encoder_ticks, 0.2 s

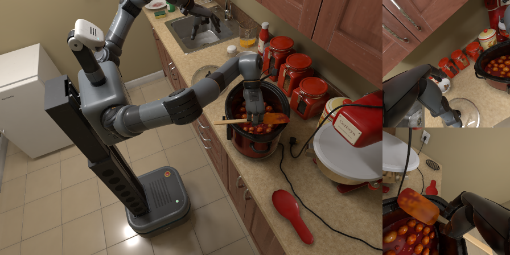R joints 114 64 -114 94 102 -106 152, 580 -328 1140, -1 0 -100, -37 -93 0, 11, tips 17 31 123, 24 57 125, 6 59 124, -13 40 62. L joints 111 63 -68 89 -92 91 -129, 545 67 1334, 0 0 -100, -100 0 0, 96, tips 17 13 122, 29 -106 123, 6 -107 125, -13 -40 67. Torso joints 701. Camera 201 -859 1904, 13 62 -77, 93 -36 -13
3351,2774,755,3112,3213,845,3776,11,17,31,123,24,57,125,6,59,124,-13,40,62,3313,2768,1278,3062,1006,3079,584,96,17,13,122,29,-106,123,6,-107,125,-13,-40,67,701

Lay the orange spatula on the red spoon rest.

3374,2864,746,3172,3138,859,3667,0,18,44,120,23,49,122,6,54,122,-13,40,60,3315,2764,1278,3062,1005,3081,586,96,17,13,122,29,-106,123,6,-107,125,-13,-39,67,701
